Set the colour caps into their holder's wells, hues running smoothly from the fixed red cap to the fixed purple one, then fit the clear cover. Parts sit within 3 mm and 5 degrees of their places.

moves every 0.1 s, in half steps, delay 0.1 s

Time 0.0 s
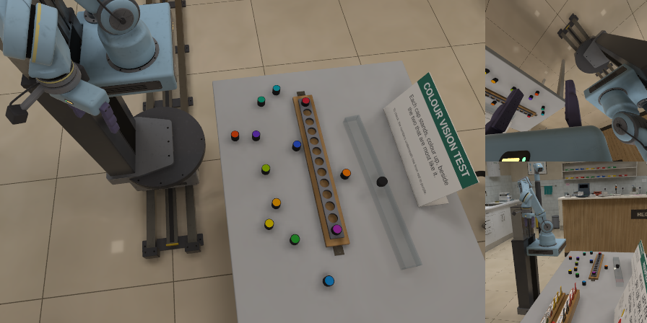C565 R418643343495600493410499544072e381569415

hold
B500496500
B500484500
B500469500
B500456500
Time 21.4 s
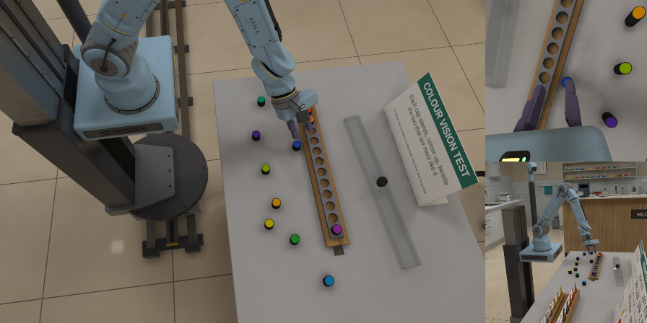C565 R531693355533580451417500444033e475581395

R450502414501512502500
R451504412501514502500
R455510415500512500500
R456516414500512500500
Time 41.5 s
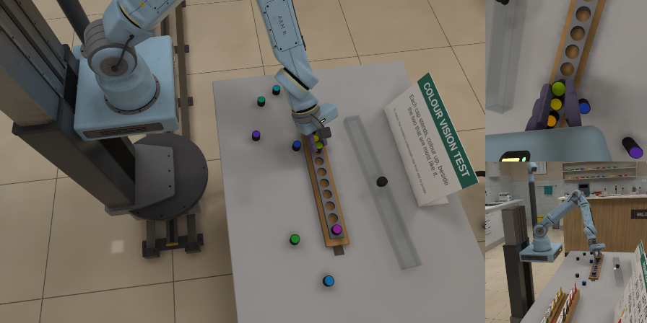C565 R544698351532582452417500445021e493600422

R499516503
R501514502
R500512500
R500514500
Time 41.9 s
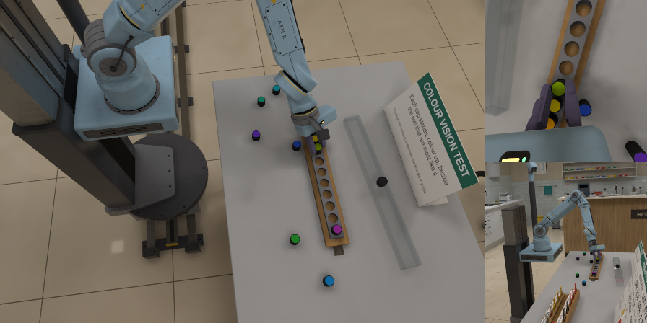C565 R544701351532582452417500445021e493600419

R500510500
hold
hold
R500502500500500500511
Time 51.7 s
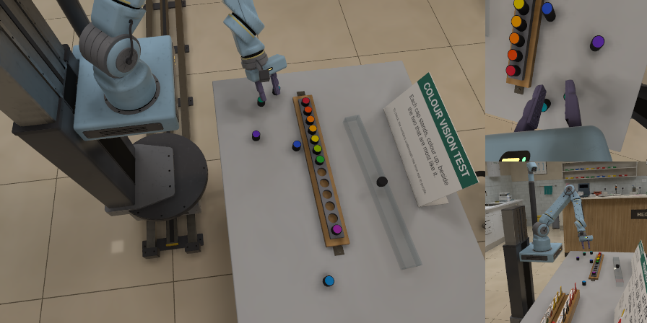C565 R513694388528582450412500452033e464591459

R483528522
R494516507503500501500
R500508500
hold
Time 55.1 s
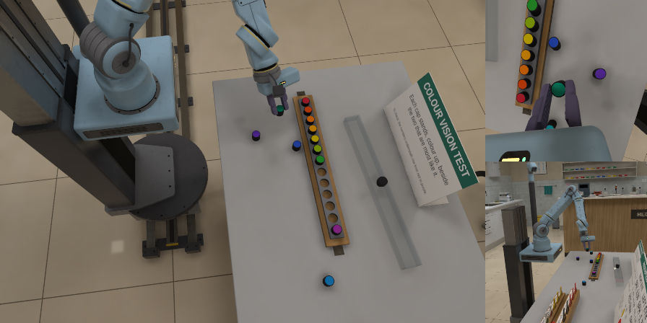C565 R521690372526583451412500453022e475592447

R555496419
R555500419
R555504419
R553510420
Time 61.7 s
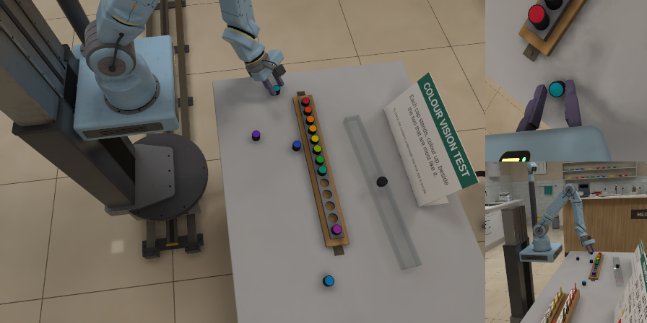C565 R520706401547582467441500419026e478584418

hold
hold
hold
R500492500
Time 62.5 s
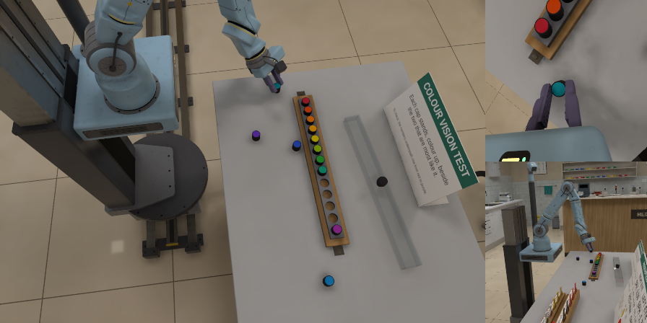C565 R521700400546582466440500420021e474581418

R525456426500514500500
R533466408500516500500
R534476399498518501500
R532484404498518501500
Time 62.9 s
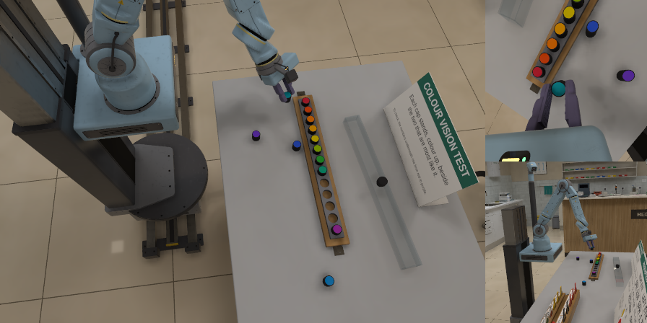C565 R526692386543582462433501426021e469577415

R529490418500516500500
R524494429500516500500e528522513
R524496433500514500500
R525498437499512498500
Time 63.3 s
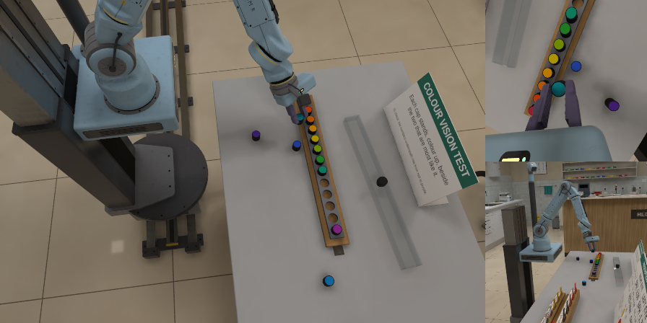C565 R533689365537582456423500436021e474580414

R522498434500514500500e517510444
R523500427500516500500
R530504409500518500500
R533512402500518500500
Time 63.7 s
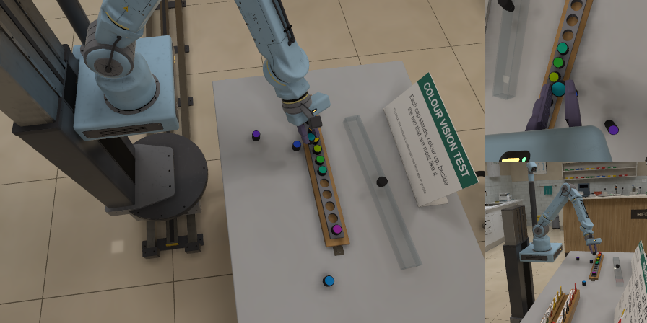C565 R539689349532582452416500445021e479584405

R533518402500516500500
R530524416500512500500
R520534445500508500500
R510532475500504500500
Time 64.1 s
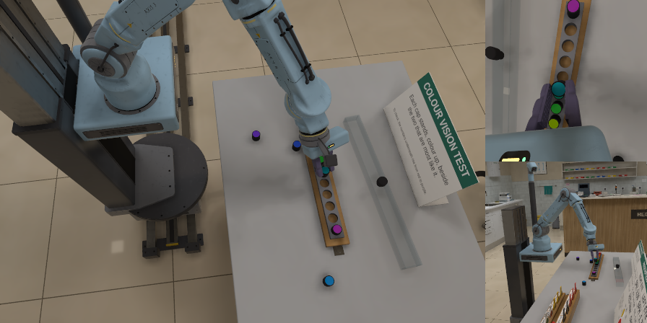C565 R545693331526582449411500455021e485591386

R503518492
R501508497
hold
R501502502
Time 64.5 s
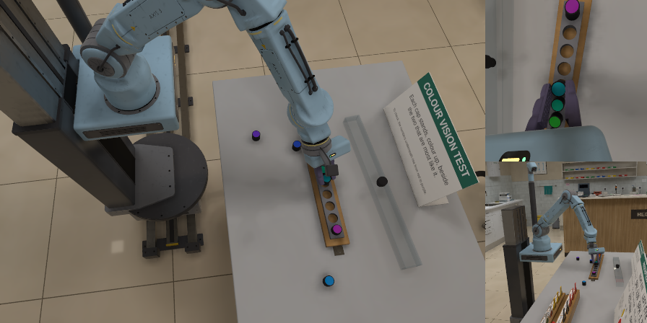C565 R547698328525582448410500456021e488595384

hold
hold
hold
R500508500
R502516499
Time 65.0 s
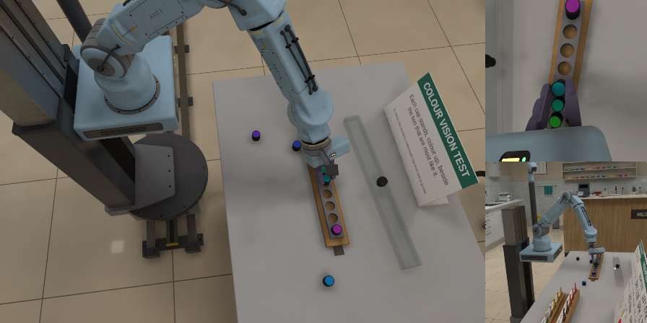C565 R547698328525582448410500456021e488596385

R503518501
R500514500
R500510500
R500510500
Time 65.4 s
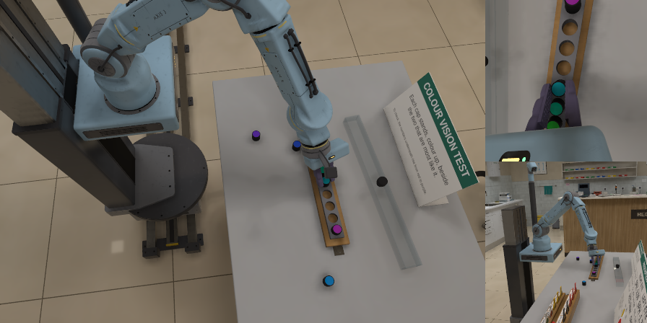C565 R547702328525582448410500456021e490598385

R500508500
hold
hold
R500502500500500500511
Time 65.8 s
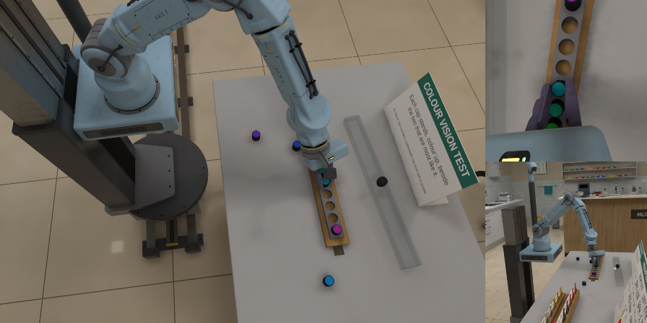C565 R547703328525582448410500456021e491599386

hold
hold
hold
R500492500
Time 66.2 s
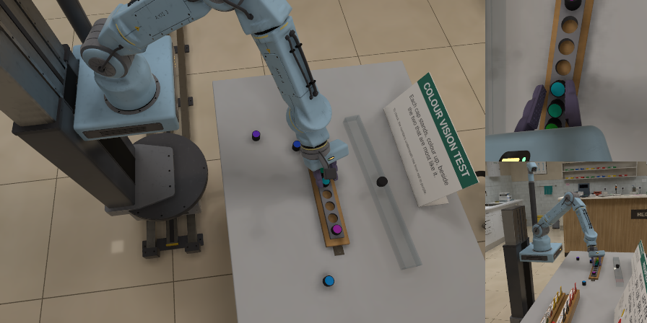C565 R547703328525582448410500456032e492599386

R498480501
R495468487500502500500
R496464467
R495468442497504499500
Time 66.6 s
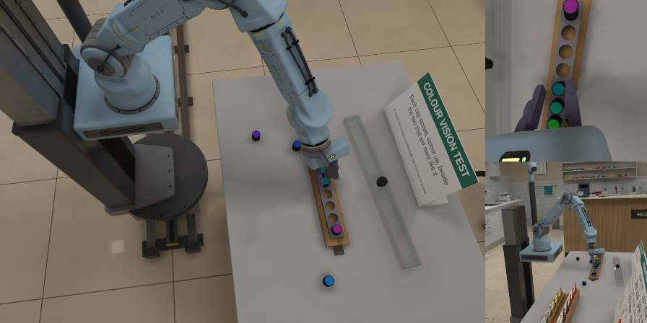C565 R547698326525582448410500457032e489596384

R489476416497506499500
R486486401497506499500
R485492392496506500500
R486498396495506498500
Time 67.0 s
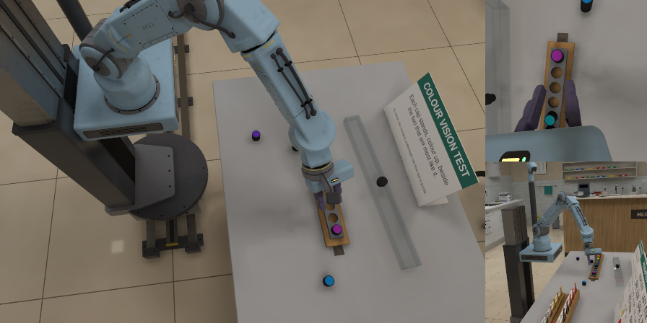C565 R544694307523580445408500461032e484596372

R487502400497508497500
R486508396497508499500
R489514397497506499500
R492518411497504499500
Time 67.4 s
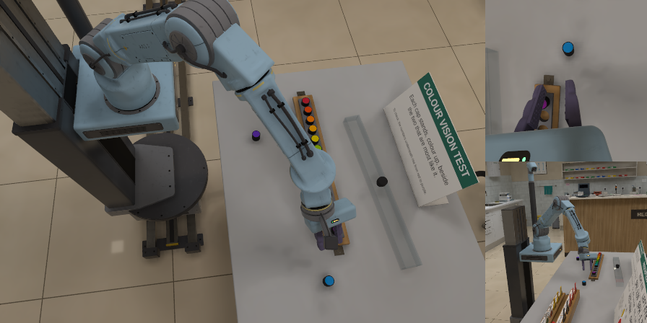C565 R542695284521579442406500466032e482603358

R495522438497502499500
R499520464497502499500
R501514485
R502506495
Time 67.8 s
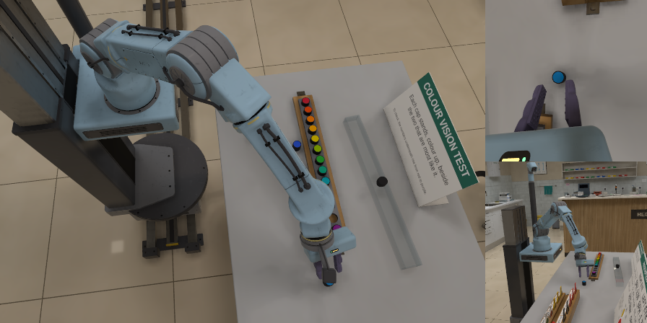C565 R541699272520578441405500468032e481612348

hold
R500502500
hold
hold
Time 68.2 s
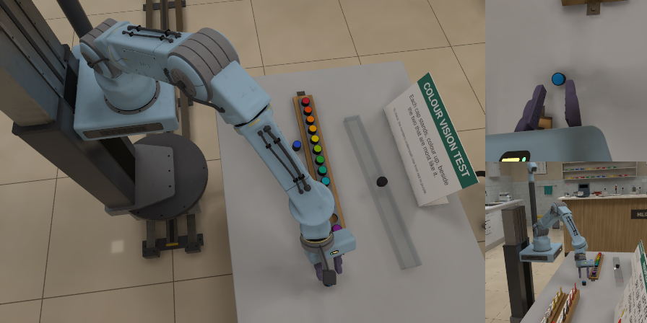C565 R541700272520578441405500468032e481613347

hold
R502510495
R505522490
R506526487
R504520488
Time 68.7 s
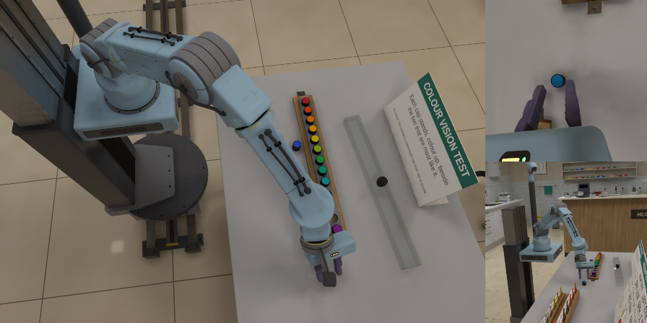C565 R541701271520578441405500468032e482615346

R503514490
R502508495
R501504497
hold
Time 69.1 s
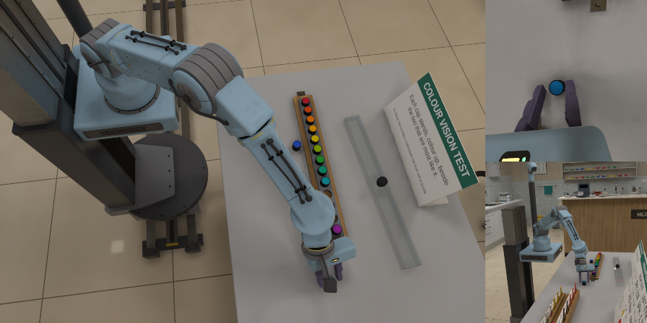C565 R542706269520578441405500468032e483619345

hold
hold
R500500500500500500468
hold
hold
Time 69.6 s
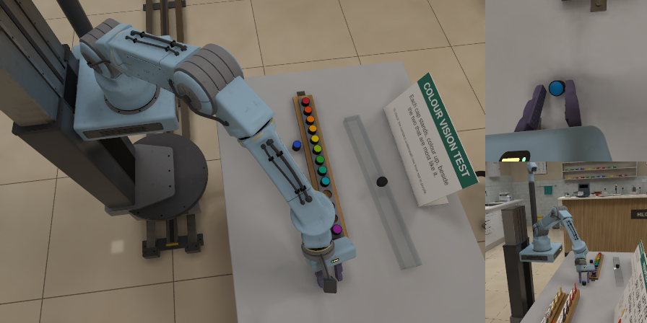C565 R542706269520578441405500468031e483619344

hold
hold
hold
R500494500
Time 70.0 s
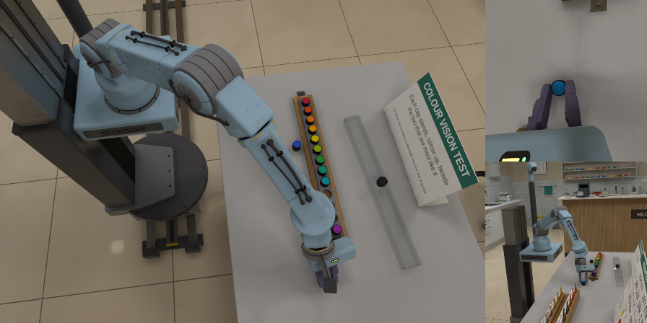C565 R543706269520578441405500468021e483619344

R500480500
R499464509
R502452523500498500500
R507450547
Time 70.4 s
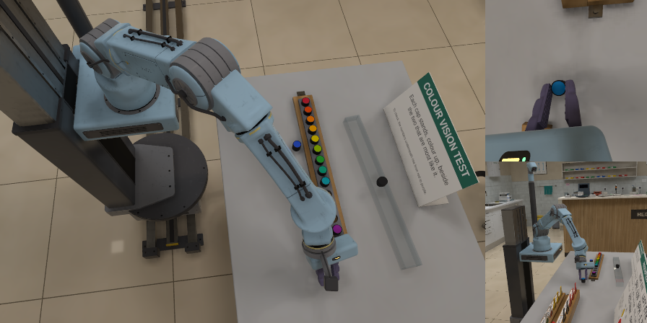C565 R542700270520578441405500468021e482616345

R509458574500496500500
R510468595500496500500
R511478603500496500500
R511490603500496500500
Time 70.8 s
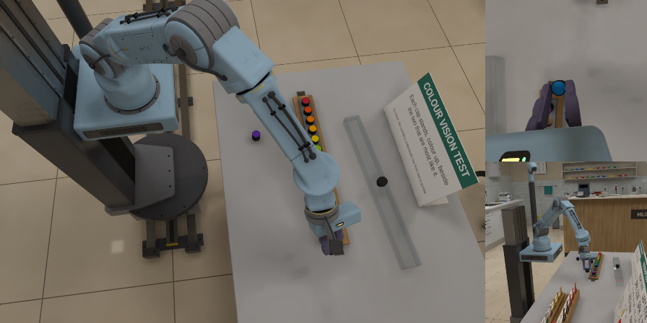C565 R544691287522578441406500465021e482604357

R511498603501496502500
R512504605501496502500
R513514602500496500500
R511522584500496500500
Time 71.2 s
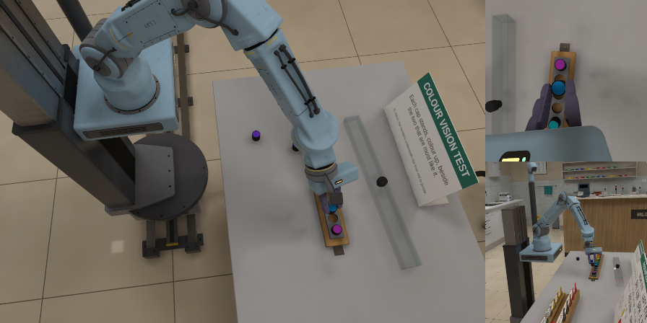C565 R547691310524578442408500462021e485597374

R505532554
R504530526
R502520510
R501508502
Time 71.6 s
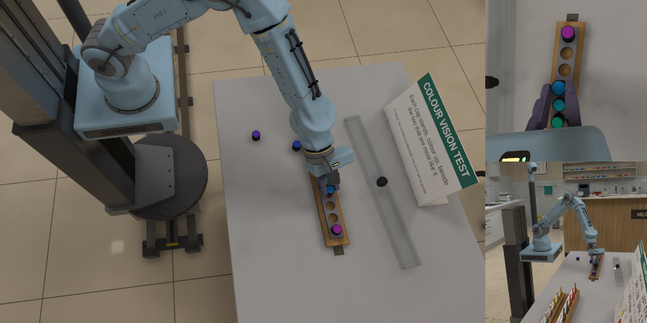C565 R548697321525578442408500460021e491598386

R500504500
hold
hold
hold
R499508498
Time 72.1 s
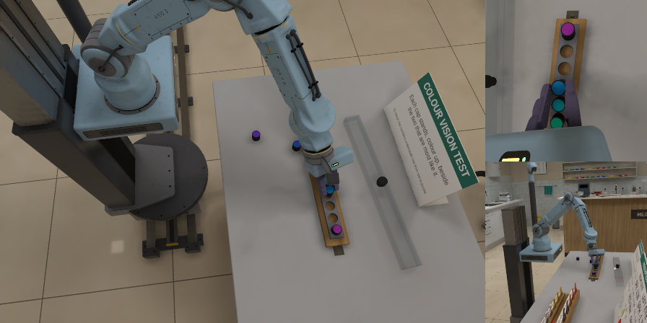C565 R548698321525578442408500460021e492599386

R499516498
R502516499
R503514501
R500512500
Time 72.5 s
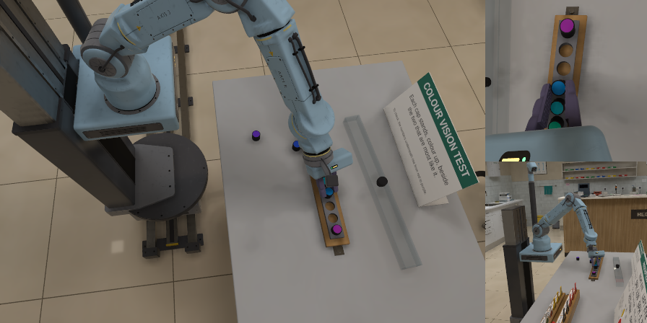C565 R548701321525578442408500460021e493601387

R500512500
hold
R500502500
hold
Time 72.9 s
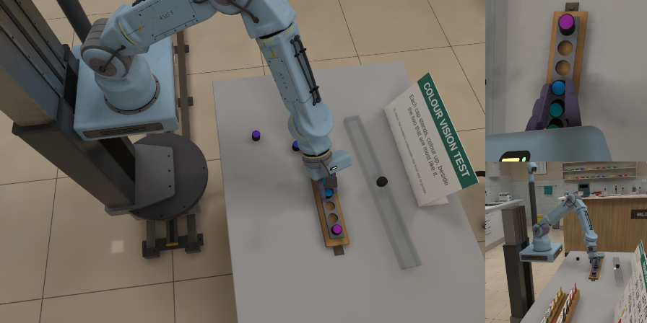C565 R548703321525578442408500460021e495603388

hold
R500502500500500500511
hold
hold
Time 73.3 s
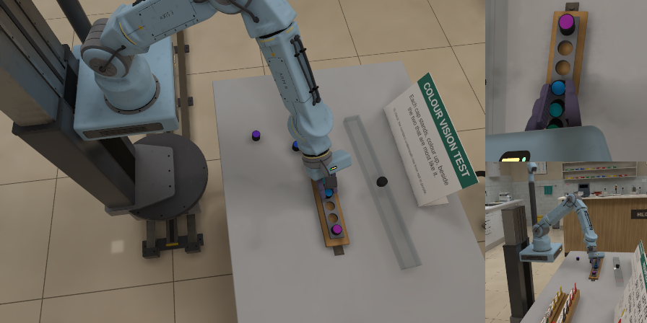C565 R548703321525578442408500460025e495603388

hold
R500492500
R497480499
R493470509500498500500
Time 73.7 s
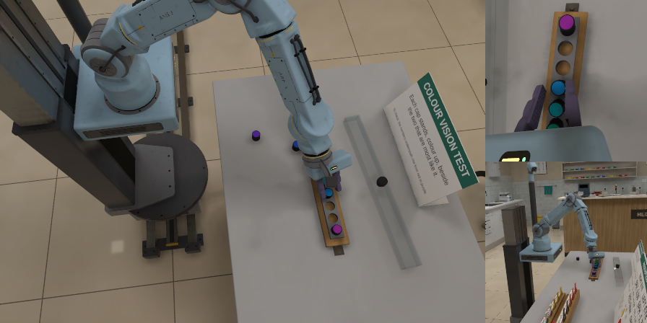C565 R548702321525578442408500460033e495602388

R488466526500496500500
R478470549503492501500
R466478569503486501500
R464486574501486502500
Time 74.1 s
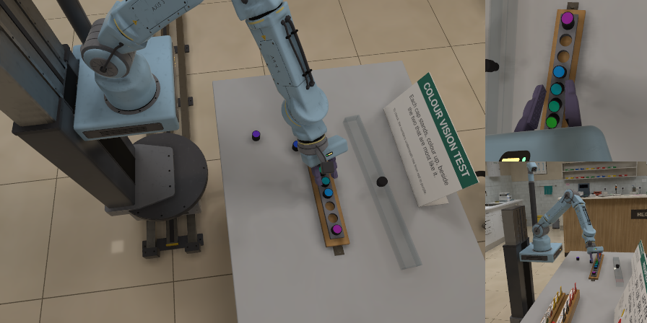C565 R544695328528578444410500456033e490595392

R470496567501488502500
R473502553503490501500
R474502550503490501500
R468504562501488502500
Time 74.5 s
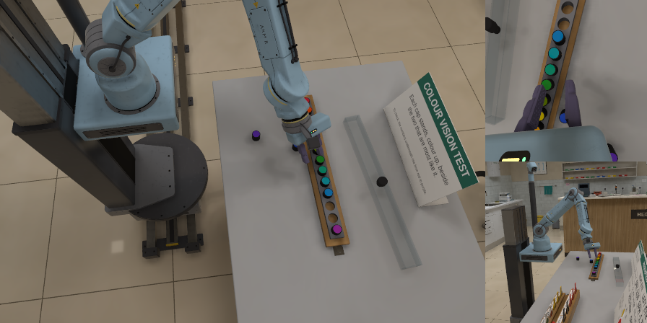C565 R537694342532579448415500447033e490594414

R463510576501486502500
R469518570501488502500
R479524546500492500500
R490522523
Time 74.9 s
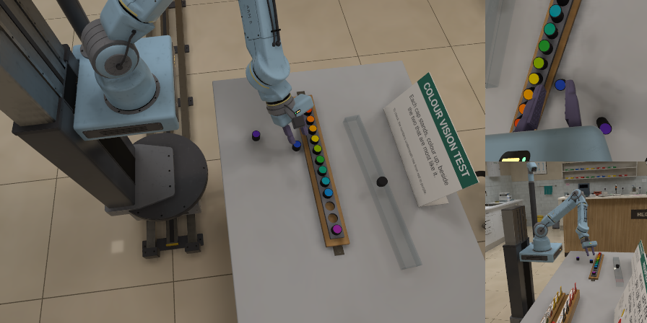C565 R530696356536580452420500440033e489600435

R497516508
hold
R502504499
hold
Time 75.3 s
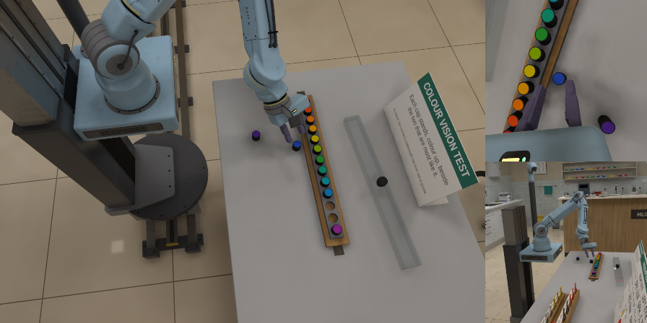C565 R529699358537580452421500439033e490604440

hold
R504510494
R506520489
R508524488
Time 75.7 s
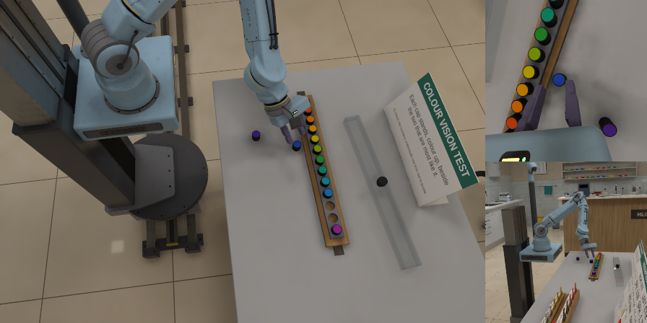C565 R530701357537580452421500439033e491605440

R507522491
R506514493
R503508497
R501504497
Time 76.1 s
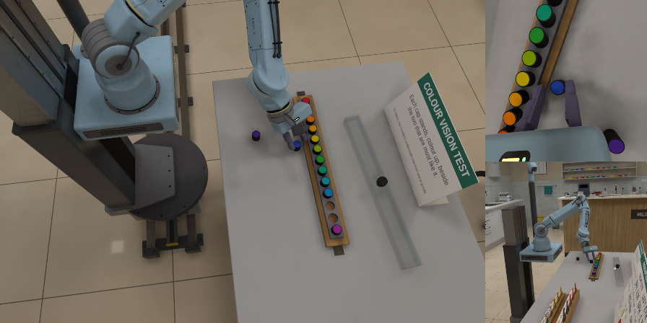C565 R531705355537580452421500439033e495610439

hold
R500502500
hold
hold
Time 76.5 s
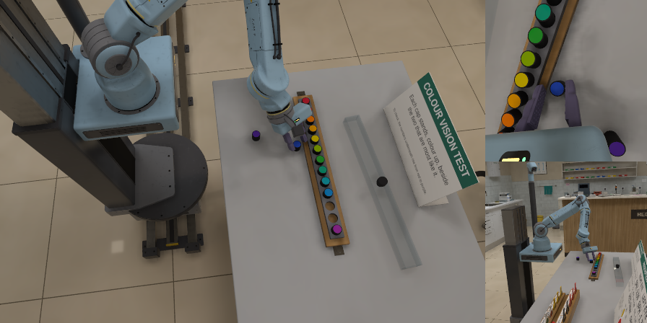C565 R531705355537580452421500439033e496611439

hold
R500500500500500500467
hold
hold
hold
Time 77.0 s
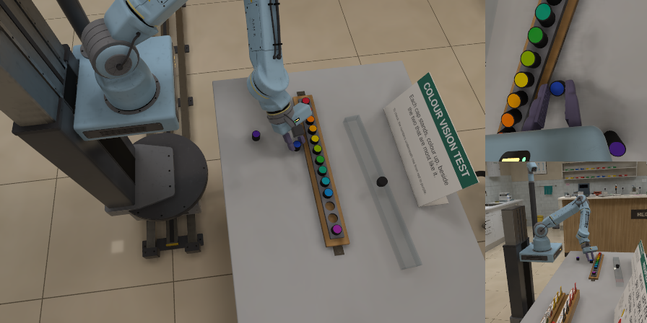C565 R531705355537580452421500439022e496611439

hold
hold
R500492500
R500480500
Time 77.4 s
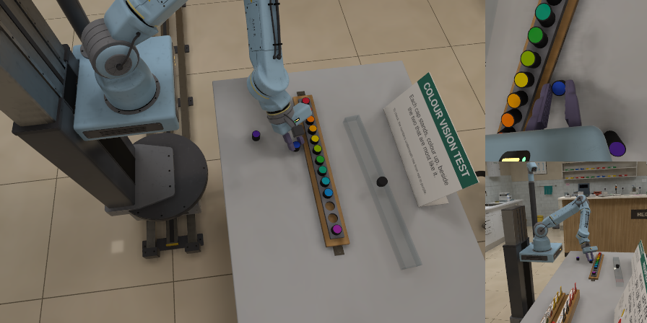C565 R531705355537580452421500439021e496611439

R500468496
R504458488500504500500
R511458472501508502500
R519464454503510501500
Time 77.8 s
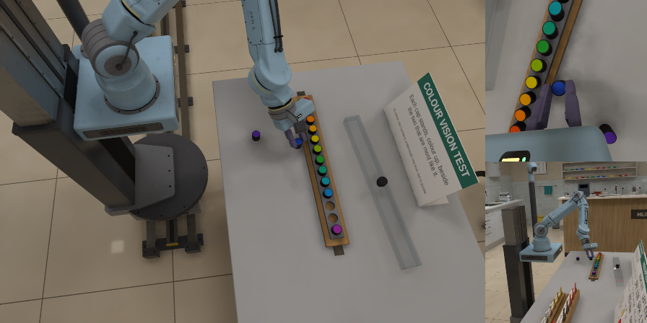C565 R532698354536580451420500441021e492603435

R523470442502510499500
R520478445500510500500
R520486452499510498500e472460382
R520486452499508498500e481480406
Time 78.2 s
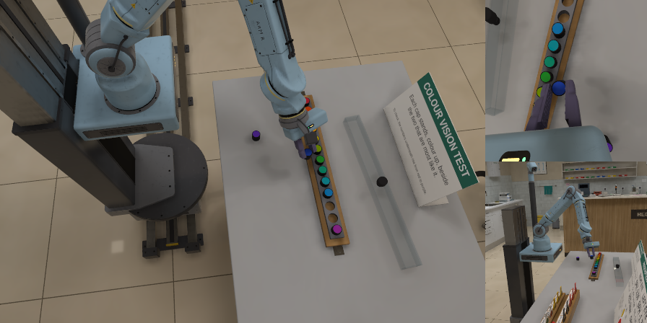C565 R536693344532580450416499446021e486591412

R520492456500508500500
R524496439500512500500
R531500420500514500500
R533508412500514500500
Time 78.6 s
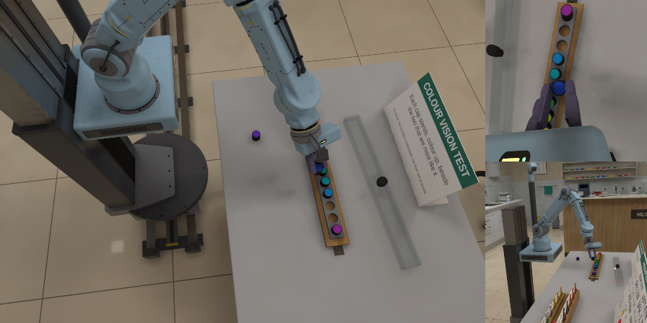C565 R542691330527580446411500454021e484589393

R534514414500514500500
R526522439500510500500
R515530462500506500500
R508524486
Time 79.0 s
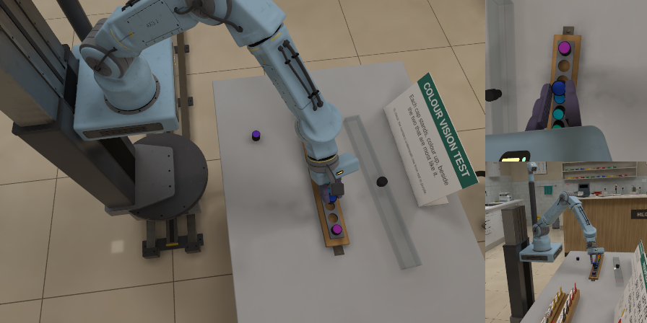C565 R548695314522580445407500463021e486597376

R503514497
R500506500
hold
hold
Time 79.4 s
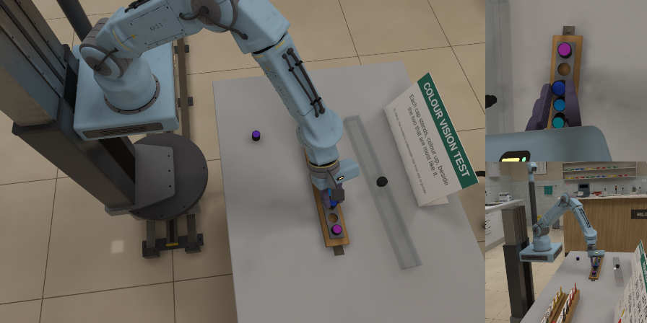C565 R549697313522580444407500463021e489600375

hold
R498508501
R499516503
R501518502
R500516500
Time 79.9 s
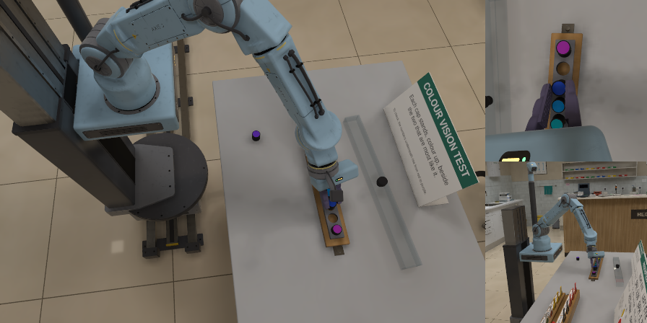C565 R549700313522580444407500463021e490601375

R500514500
R500512500
hold
hold
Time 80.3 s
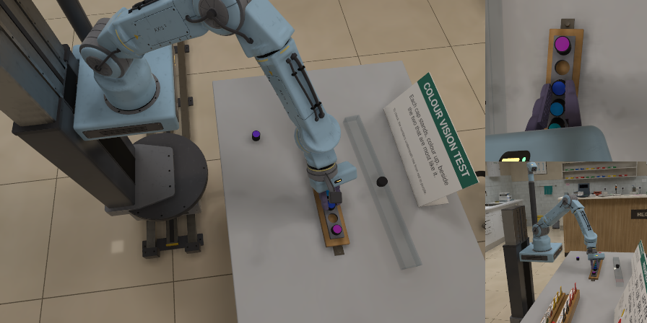C565 R549702313522580444407500463021e492603376

R500502500
hold
R500502500500500500511
hold
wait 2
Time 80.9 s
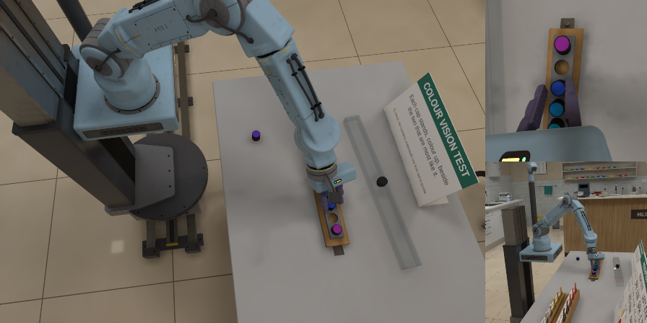C565 R549703313522580444407500463030e492603376

R500492500
R497480499
R491470505
R484466519
